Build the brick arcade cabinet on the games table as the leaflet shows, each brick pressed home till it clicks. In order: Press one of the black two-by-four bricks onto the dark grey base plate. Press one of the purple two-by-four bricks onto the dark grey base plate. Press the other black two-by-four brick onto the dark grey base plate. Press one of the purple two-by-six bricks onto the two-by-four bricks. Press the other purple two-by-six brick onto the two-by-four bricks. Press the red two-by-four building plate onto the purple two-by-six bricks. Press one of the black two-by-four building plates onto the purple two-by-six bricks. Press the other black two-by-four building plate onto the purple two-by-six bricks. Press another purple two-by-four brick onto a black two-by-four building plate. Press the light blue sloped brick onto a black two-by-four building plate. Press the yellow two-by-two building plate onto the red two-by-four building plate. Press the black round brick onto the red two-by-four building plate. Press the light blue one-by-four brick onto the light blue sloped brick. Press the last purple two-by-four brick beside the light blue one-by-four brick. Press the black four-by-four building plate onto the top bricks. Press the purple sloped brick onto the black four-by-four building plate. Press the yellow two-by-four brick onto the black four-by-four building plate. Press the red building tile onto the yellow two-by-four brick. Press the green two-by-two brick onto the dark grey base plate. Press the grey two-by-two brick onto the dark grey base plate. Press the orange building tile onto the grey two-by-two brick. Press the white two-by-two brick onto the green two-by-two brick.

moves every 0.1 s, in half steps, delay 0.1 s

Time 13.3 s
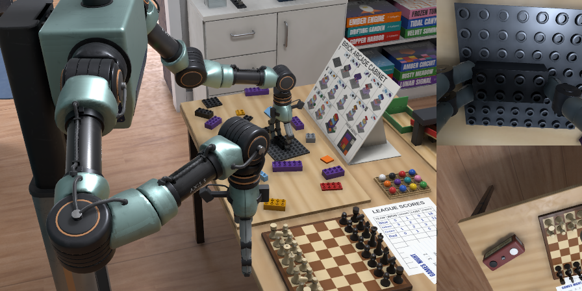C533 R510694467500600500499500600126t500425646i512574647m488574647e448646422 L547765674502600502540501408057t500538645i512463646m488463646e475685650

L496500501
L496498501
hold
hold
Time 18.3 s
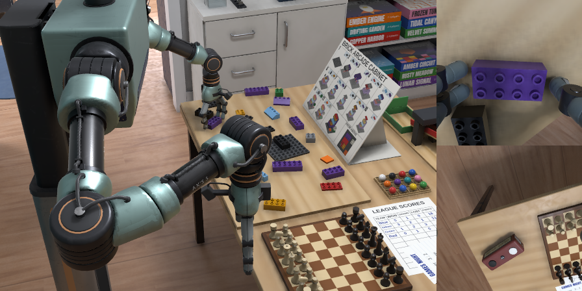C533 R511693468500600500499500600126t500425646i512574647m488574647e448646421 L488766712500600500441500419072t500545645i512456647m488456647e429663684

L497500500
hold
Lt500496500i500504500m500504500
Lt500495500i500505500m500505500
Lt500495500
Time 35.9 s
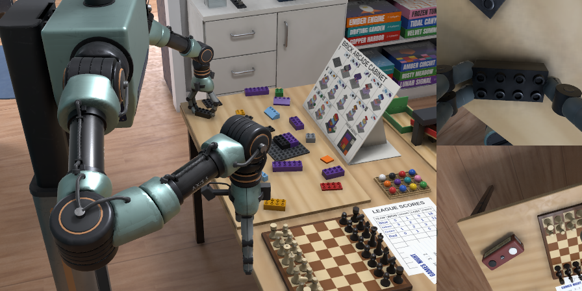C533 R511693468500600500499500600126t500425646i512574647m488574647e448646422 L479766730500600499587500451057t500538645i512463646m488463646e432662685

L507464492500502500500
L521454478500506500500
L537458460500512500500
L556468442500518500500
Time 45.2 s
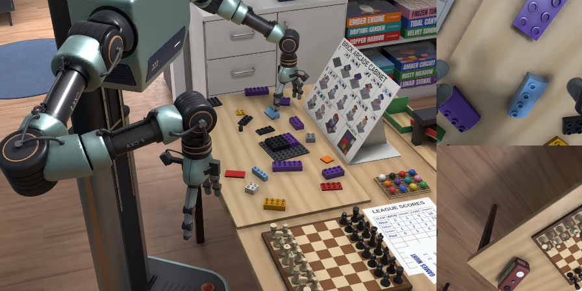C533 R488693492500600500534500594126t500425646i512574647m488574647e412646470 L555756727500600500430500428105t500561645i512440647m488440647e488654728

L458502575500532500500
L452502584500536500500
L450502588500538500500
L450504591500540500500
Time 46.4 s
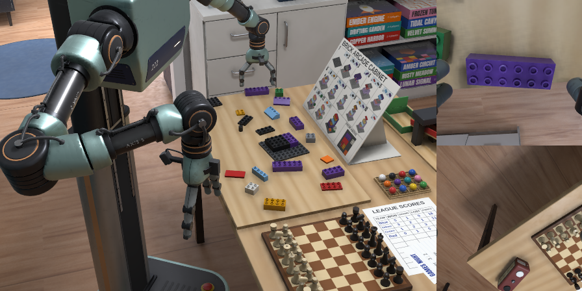C533 R488693492500600500534500594126t500425646i512574647m488574647e412646470 L531758772500600499401500487105t500561645i512440647m488440647e485650730

hold
hold
L500516500502502499500
L500536500
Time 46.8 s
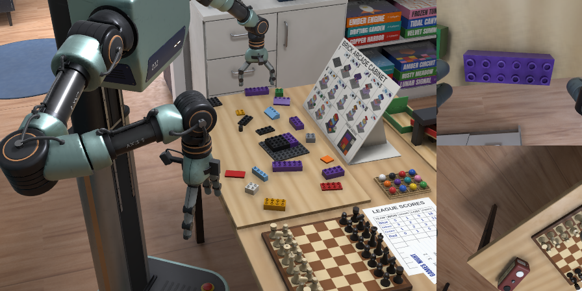C533 R488693492500600500534500594126t500425646i512574647m488574647e412646470 L531759772500600500401500488105t500561645i512440647m488440647e485651729

L499540498
L499528498
L499514498
hold
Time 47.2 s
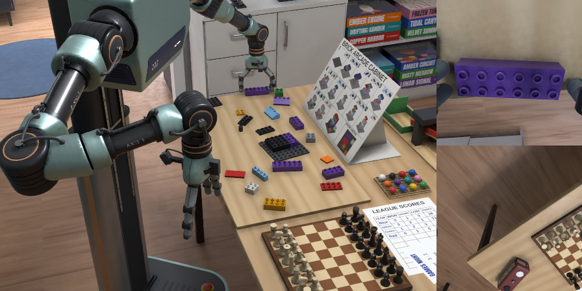C533 R488693492500600500534500594126t500425646i512574647m488574647e412646470 L531766771500600500401500488105t500561645i512440647m488440647e487660725

L498498501
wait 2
Lt500493500i500504500m500504500
Li500505500m500505500
Li500505500m500505500
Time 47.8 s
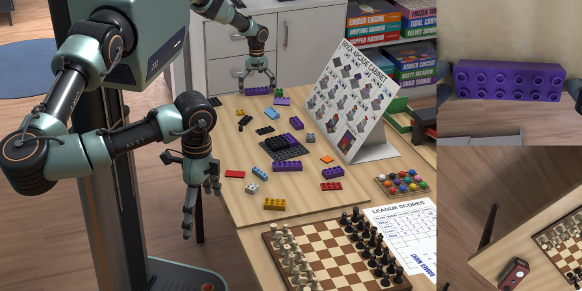C533 R488693492500600500534500594126t500425646i512574647m488574647e412646470 L531766772500600500401500488100t500558645i512441647m488441646e487660725

Li500505500m500505500
Li500505500m500505500
Lt500504500i500501500m500501500
Lt500493501i500507501m500507501
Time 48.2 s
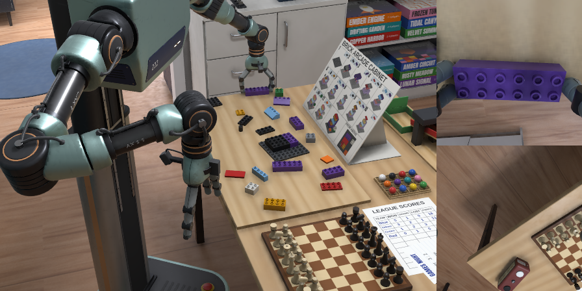C533 R488693492500600500534500594126t500425646i512574647m488574647e412646470 L531766772500600500401501488093t500556645i512446646m488446646e487660725

Lt500481501i500514501m500514501
L497496500t500472499i500521500m500521500
L500484500
L503470498t500472498i500523499m500523499
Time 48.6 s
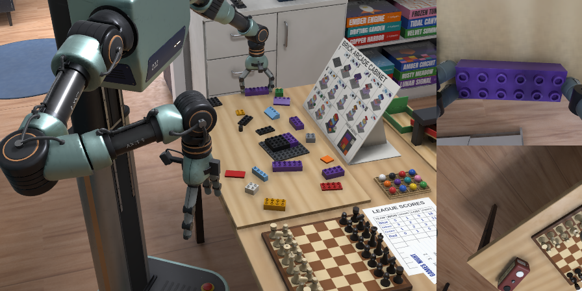C533 R488693492500600500534500594126t500425646i512574647m488574647e412646470 L530766772500600500401500488090t500555646i512448647m488448647e486659726

L512458483500498500500
L521454463500496500500
L534462437500494500500
L542474418498492501500
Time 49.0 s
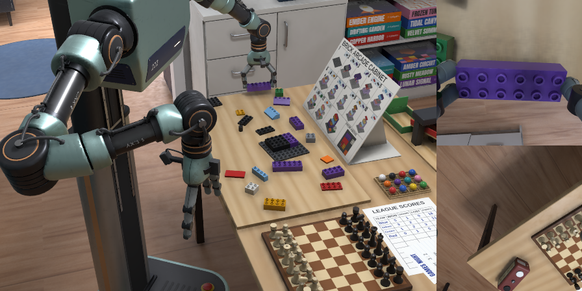C533 R488693492500600500534500594126t500425646i512574647m488574647e412646470 L534758767500600501401500486089t500554646i512448647m488448647e486645732

L545484405498492501500
L542490405500492500500
L541494401499492498500
L534496401499492498500
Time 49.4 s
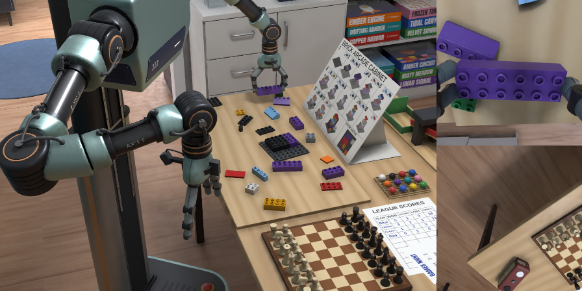C533 R488693492500600500534500594126t500425646i512574647m488574647e412646470 L544755747500600501402500480089t500554646i512448647m488448647e491639732

L530496399499492498500
L527496396500490500500
L523496397500490500500
L517496397499492498500
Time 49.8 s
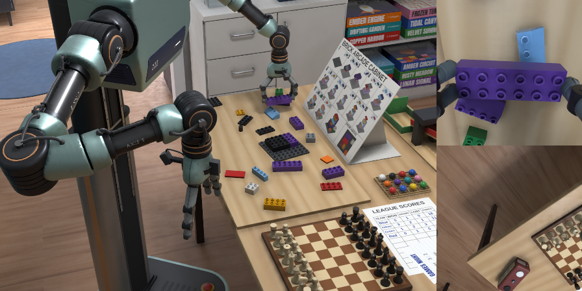C533 R488693492500600500534500594126t500425646i512574647m488574647e412646470 L550755726500600501403500474089t500554646i512448647m488448647e488648730

L510496397499492498500
L506496393500492500500
L500496395500492500500
L497496394498492501500
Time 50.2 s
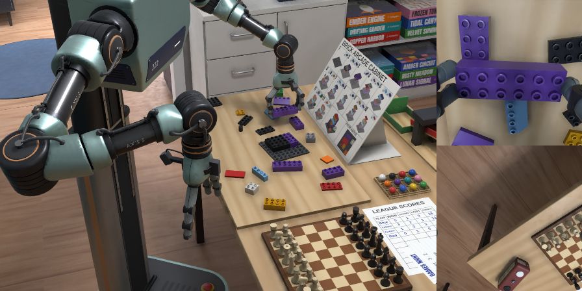C533 R488693492500600500534500594126t500425646i512574647m488574647e412646470 L553754703500600501405500468089t500554646i512448647m488448647e485662724

L492496394498492501500
L489496396500492500500
L485500407500492500500
L483504418500494500500
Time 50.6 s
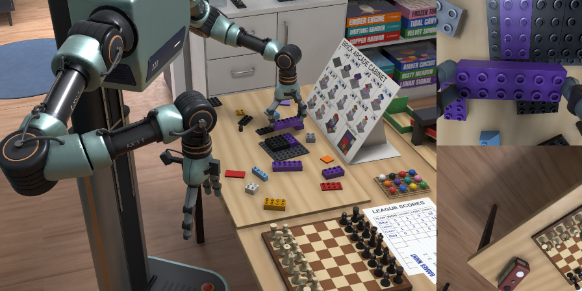C533 R488693492500600500534500594126t500425646i512574647m488574647e412646470 L552754681500600501407500463089t500554646i512448647m488448647e481678712

L485508440500496500500
L490510459
L495508481500498500500
hold
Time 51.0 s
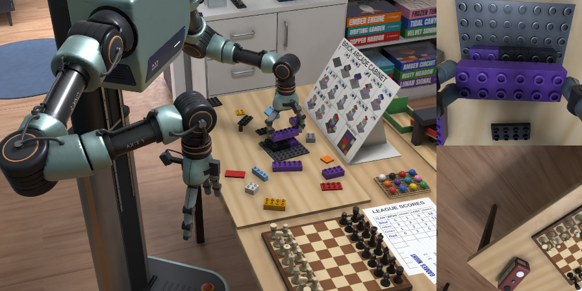C533 R488693492500600500534500594126t500425646i512574647m488574647e412646470 L549755670500600501408500460089t500554646i512448647m488448647e478687702

hold
hold
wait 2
L498498504
hold
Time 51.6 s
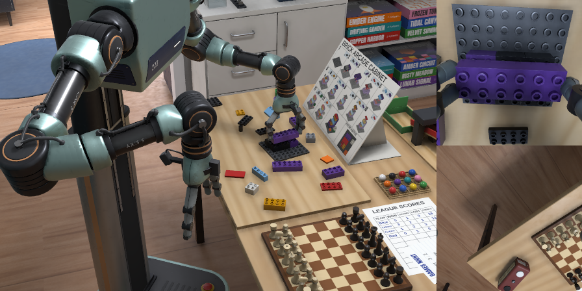C533 R488693492500600500534500594126t500425646i512574647m488574647e412646470 L549756670500600501409500460089t500554646i512448647m488448647e478686702

hold
hold
L498506501499500498500
L498512501496500498500
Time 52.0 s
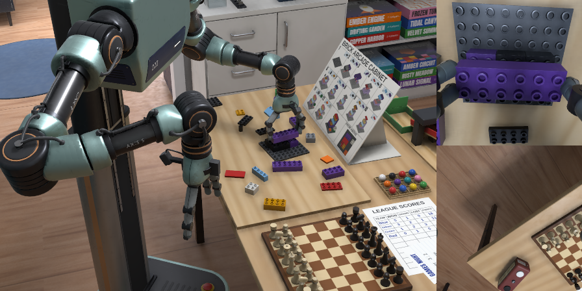C533 R488693492500600500534500594126t500425646i512574647m488574647e412646470 L549756670500600500408500460089t500554646i512448647m488448647e478686703

L497512500
L498508501
L498506501
L498506501
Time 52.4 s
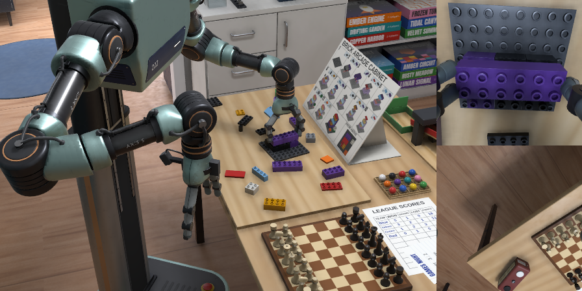C533 R488693492500600500534500594126t500425646i512574647m488574647e412646470 L549759670500600499408500460089t500554646i512448647m488448647e477687702

L497508500
L498508501
L498512501
L498516501
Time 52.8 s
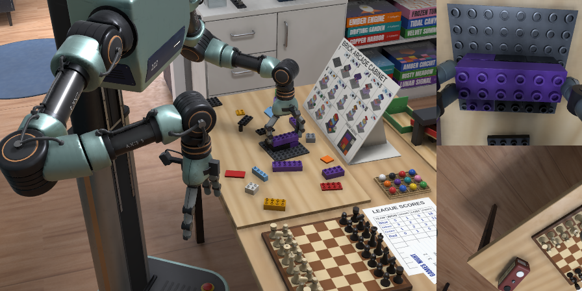C533 R487693492500600500534500594126t500425646i512574647m488574647e412646470 L549759670501600499408500460089t500554646i512448647m488448647e477687701

hold
hold
L498508501
L497502502
hold
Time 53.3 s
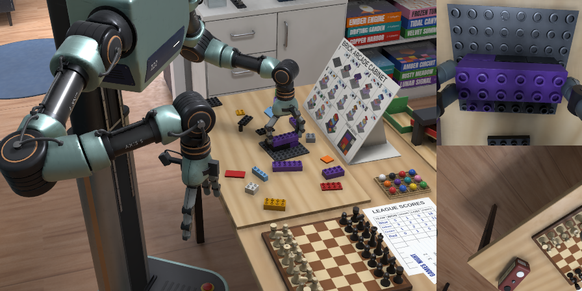C533 R487693492500600500534500594126t500425646i512574647m488574647e412646470 L549759670501600499408500460089t500555645i512448647m488448646e477687702

L498502501
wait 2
L498500501t500479500i500517500m500517500
Lt500493500i500506500m500506500
L498498501t500501500i500499500m500499500
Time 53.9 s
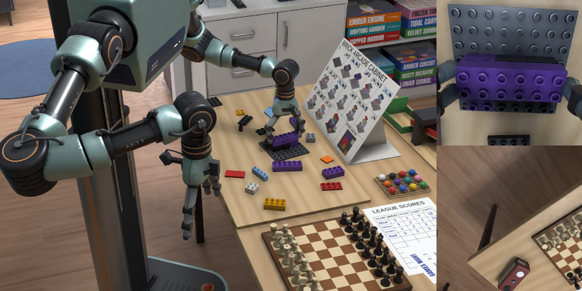C533 R488693492500600500534500594126t500425646i512574647m488574647e412646470 L549759670501600499408500460090t500555645i512448647m488448647e477687702

L497494500t500502500i500498500m500498500
L497484500t500503500i500497500m500497500
L498476501t500503500i500496500m500496500
L497476502t500505500i500494500m500494500
